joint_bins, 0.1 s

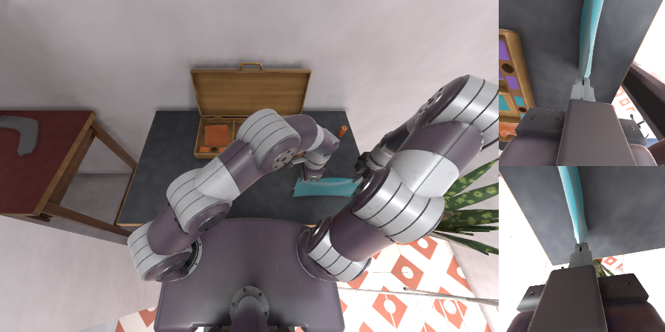R joints 40 22 23 109 -1 26 -127, 326 -418 919, 0 -1 -100, 100 -3 0, 2. L joints -56 49 5 81 1 46 -37, 330 -214 918, -1 0 -100, -100 4 1, 2. Torso joints 714. Base. Head 0 60. Camera 8 -4 1573, 50 0 -87, 0 -100 0

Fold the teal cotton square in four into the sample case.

119 120 131 138 125 127 146 14 135 119 132 140 130 124 111 0 128 128 128 128 128 128
